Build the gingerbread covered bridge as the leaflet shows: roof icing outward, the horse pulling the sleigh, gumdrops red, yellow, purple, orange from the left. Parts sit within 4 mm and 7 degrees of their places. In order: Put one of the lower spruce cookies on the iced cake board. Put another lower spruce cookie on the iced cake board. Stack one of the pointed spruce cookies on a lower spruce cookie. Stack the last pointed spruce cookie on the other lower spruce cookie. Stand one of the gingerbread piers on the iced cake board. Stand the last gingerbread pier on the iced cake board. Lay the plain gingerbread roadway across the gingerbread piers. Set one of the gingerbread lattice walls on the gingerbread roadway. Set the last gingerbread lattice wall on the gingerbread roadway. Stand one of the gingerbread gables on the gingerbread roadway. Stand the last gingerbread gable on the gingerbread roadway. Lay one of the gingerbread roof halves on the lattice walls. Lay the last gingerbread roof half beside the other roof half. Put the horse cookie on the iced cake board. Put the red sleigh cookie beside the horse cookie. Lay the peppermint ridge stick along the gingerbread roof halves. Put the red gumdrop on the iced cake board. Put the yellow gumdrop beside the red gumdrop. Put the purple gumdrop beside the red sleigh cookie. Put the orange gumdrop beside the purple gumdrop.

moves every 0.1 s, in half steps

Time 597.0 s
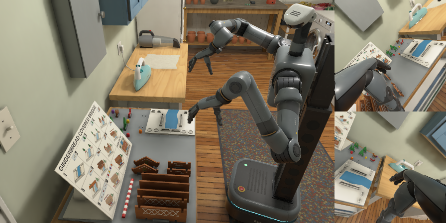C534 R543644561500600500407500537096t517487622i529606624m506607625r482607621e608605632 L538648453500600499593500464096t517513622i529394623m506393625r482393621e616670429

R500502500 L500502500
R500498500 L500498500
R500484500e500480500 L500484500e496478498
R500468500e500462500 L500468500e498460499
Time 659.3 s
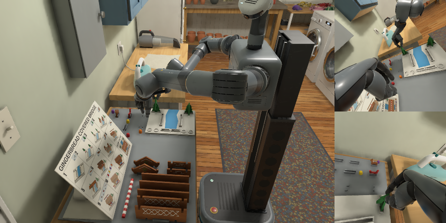C534 R480683556493596474416509554000t517537623i524554624m506545563r486543556e564629628 L472655478499600501536501407018t517471624i525436625m506436624r487460567e546579398

R502512501
R502512501
R504512500
R504512500
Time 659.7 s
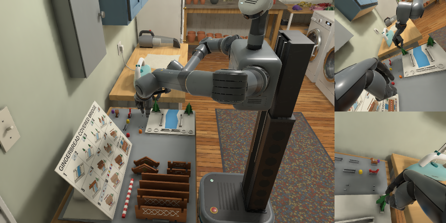C534 R480685556493596474416508554000t517537623i524554624m506545563r486543556e564631628 L472655478499600501536501407018t517471624i525436625m506436624r487460567e546579398

R503512499t504509498
R503512499500498500500
R502512501500496500500e488502493
R502512501500494500500e488498496
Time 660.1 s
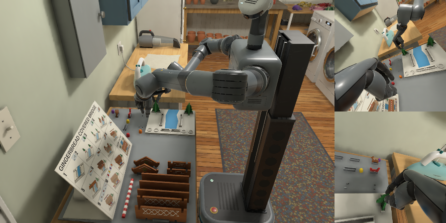C534 R480688556494596474415509553000t518537623i524555624m506545563r486543556e564631628 L472655478499600501536501407018t517471624i525436625m506436624r487460567e546579398

R502510501500492500500
R504512502500492500500
R504510502
R503506499500498500500
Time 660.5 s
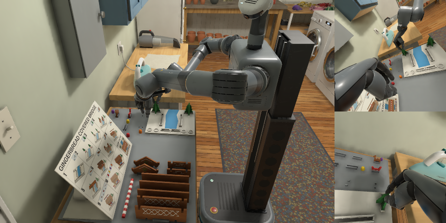C534 R479690557495596474413509548000t518537623i524555624m506545563r486543556e565631628 L472655478499600501536501407018t517471624i525436625m506436624r487460567e546579398

R503502499
hold
hold
Rt501505499i500496499 L515512490500504500500
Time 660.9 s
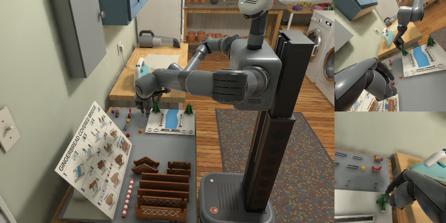C534 R479690556495596474413509548000t518537623i524555624m506545563r486543556e565631628 L472655478499600501536501407018t517471624i525436625m506436624r487460567e546579398

Rt499500500i500500501 L528524479500508500500
Rt500499500i500501500 L542540464500512500500
Rt500498500i500501499 L554552454500516500500
Rt501498500i500502499 L563562447500520500500
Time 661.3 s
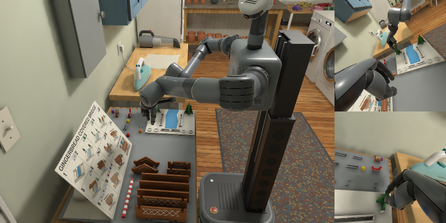C534 R479690556495596474413509548000t517535624i524556625m506545563r486543556e565631628 L480663471499600501528501404018t517471624i525436625m506436624r487460567e552582393

Rt500497500i500503500 L566564445500520500500
Rt500495500i500505501m500499504r500498504 L567566443500520500500
Rm500498507r500497506 L567566443500522500500
Ri500503500m500499508r500497507 L565566442500522500500
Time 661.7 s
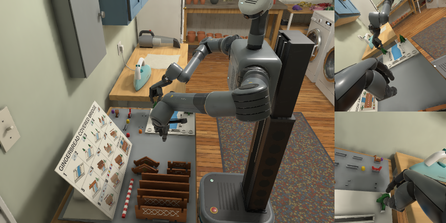C534 R480690556495596474413509548005t517531624i525561625m506544567r487541560e565631628 L494677459499600501512501401018t517471624i525436625m506436624r487460567e561587388

Ri500502500m500500506r500499506 L564564444500520500500
Rm500500505r500500504 L560560448500518500500
R504498500m500500503 L554554454500518500500
R504484500t499499500r500500501 L541540466498514499500
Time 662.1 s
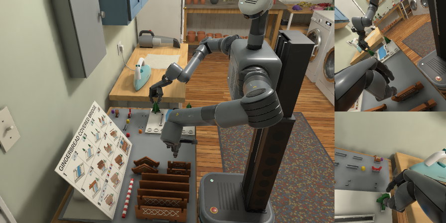C534 R480690556495596474413509548007t517530624i525563625m506543574r487540566e565630628 L507691447499600502497502400018t517471624i525436625m506436624r487460567e567589386

R502464501r500500501 L528526479498508499500
R502444501 L515514490500504500500
R504428502500498500500
R505414507502488501500 L503500499
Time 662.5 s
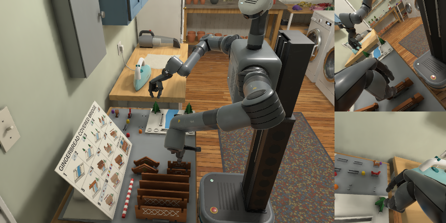C534 R480678557495596474412509548007t517529624i525563625m506544574r487540567e565625630 L510694444499600501493501400018t517471624i525436625m506436624r487460567e568590386

R505406512505474503500e500444509
R503414520506460506500e514438512
R502430526508448507500e525440513
R504446530508444507500
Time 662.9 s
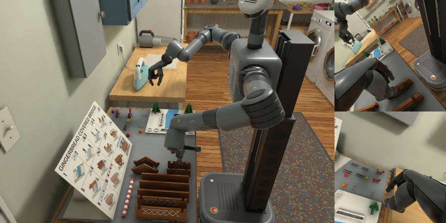C534 R480660561499597478402504521008t516529624i525563625m506544574r487540567e572610634 L510694444499600501493501400018t517471624i525436625m506436624r487460567e568589386

R504454530508442507500
R504462530508442507500
R503468529508442507500
R503468529508442507500
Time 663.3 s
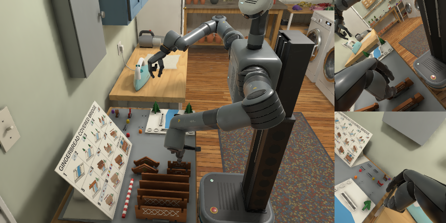C534 R480651567503599484403499477008t516529624i525563625m506544574r487540567e580599635 L510694444499600501493501400018t517471624i525436625m506436624r487460567e568590386

R504468530510442507500
R506470531510442507500
R507470529509442505500
R507470529509442505500
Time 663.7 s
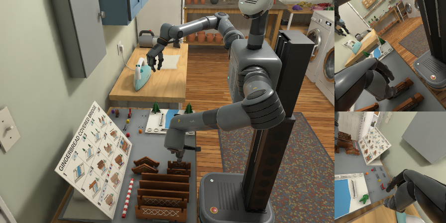C534 R480644574502600493421497438008t516529624i525563625m506544574r487540567e581596634 L510694444499600501493501400018t517471624i525436625m506436624r487460567e568590386

R506472526509442505500
R506476522507452504500
R507482517505464503500
R506492510504480502500
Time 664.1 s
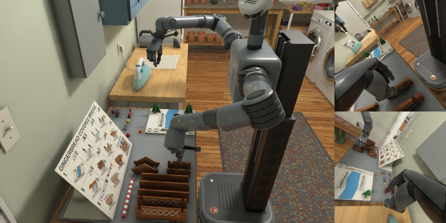C534 R480639578501600498446499416008t516529624i525563625m506544574r487540567e577598634 L510694444499600501493501400018t517471624i525436625m506436624r487460567e568590386

R505498503
hold
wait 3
R505502503
hold
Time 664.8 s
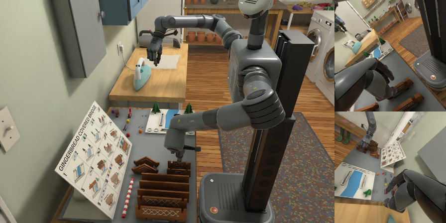C534 R481638579500600499451499413008t516529624i525563625m506544574r487540567e577598634 L510694444499600501493501400018t517471624i525436625m506436624r487460567e568590386

hold
hold
L504514493498500499500
L505526491e459508508
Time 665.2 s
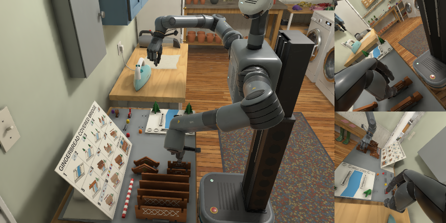C534 R481638579500600499451499413008t516529624i525563625m506544574r487540567e577598634 L510696443500600501494501400018t517471624i525436625m506436624r487460567e567590386

L504530493e453506511
L504528497t500496500i500503500m500502500
L503518499499500502500t500494500i500505500m500504500
L504510500t500494500m500504500
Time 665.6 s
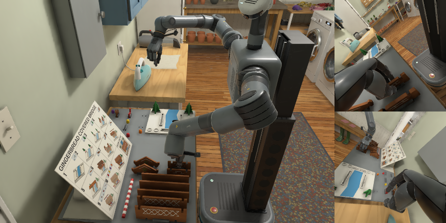C534 R481638579500600499451500413008t516529624i525563625m506544574r487540567e577598634 L510701443499600500493500400011t517467624i525440625m506438624r487460567e563591387

Lt500495500i500505500m500504500
Lt500495500i500505500m500504500
Lt500495500i500505500m500504500
Lt500500499i500500499m500505500
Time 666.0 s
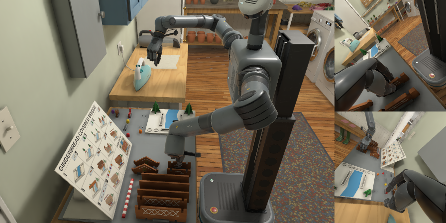C534 R481638579500600499451500413008t516529624i525563625m506544574r487540567e577598634 L510701443499600500493500400004t517463624i524443625m506442625r487460567e563591387

Lt500496499i500503499m500501500
Lt501490496i500505498m500502498r500499498
Lt502484495i499508498m500504497r500500497
Lt502484494i499508497m500506497r500500497
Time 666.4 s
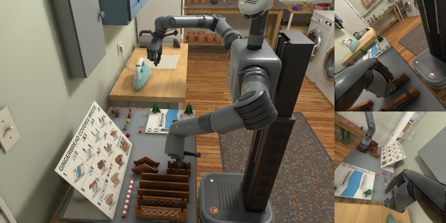C534 R481638579500600499451500413008t516529624i525563625m506544574r487540567e577598634 L510701443499600500493500400003t517462623i524443625m506443624r487460565e563591387

Ri500501500 Lt502485495i499509497r500500497
Rt500496501i501507502m500500505 Lr500500497
Rt500483502i502521503m500503521 Lt502486495r500500497
Rt500469500i503533500m500524541 Lr500500497
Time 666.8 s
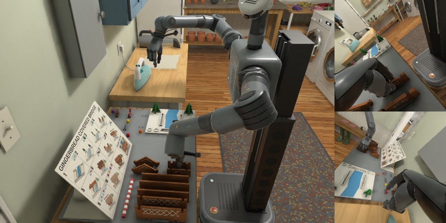C534 R481638579500600499451500413025t516519625i526578628m506544589r487540567e577598634 L510701443499600500493500400002t517462623i524444625m506443624r487460561e563591387

Rt501466498i503533497m500555543
Rt501474496i502522495m500553526 Lr500499498
Rt500486497m500538507
Ri500504499m500517499
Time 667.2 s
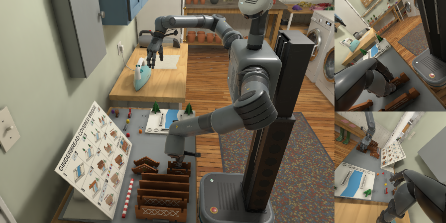C534 R481638579500600499451500413096t517488622i529605623m506602625r487540567e577598634 L510701443499600500493500400002t517462623i524444625m506443624r487459558e563591387

Lr500499498
Rm500503500
hold
hold
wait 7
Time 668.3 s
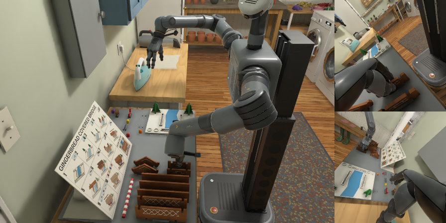C534 R481638579500600499451500413096t517487622i529606623m506607625r487540567e577598634 L510701443499600500493500400002t517462623i524444625m506443624r487458556e563591387

Rt500508502i500498501m500499500 L503484499
Rt500511502i499493502m500493500 L501466503500498500500
Ri499489501m500488500 L492456519500490500500
Rt500506500i499488500m500488500 L477458538500480500500
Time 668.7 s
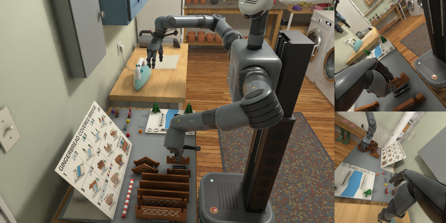C534 R481638579500600499451500413083t517498624i528596625m506598625r487540567e577598634 L508693446499600501499501400002t517462623i524444625m506443624r487458556e567589386

Rt500504500i500495500m500495500 L458476566497468501500
Rt500504500i500496500m500495500 L445494584497460501500
Ri500498500m500498500 L450500580499462502500
Rt500506501i500496500m500496500r500500498 L458500568499466502500e420496534
